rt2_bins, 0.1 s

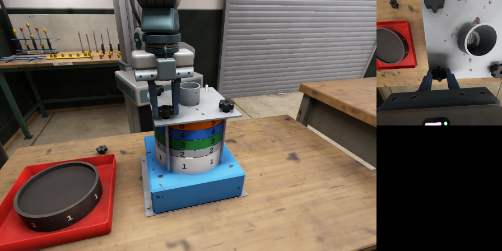R 584 -206 272, 0 0 -100, 30 95 0, 33. Base. Camera 942 -386 461, -72 48 -50, 55 83 1

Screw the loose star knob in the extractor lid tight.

0 128 128 128 128 128 127 254 128 128 128
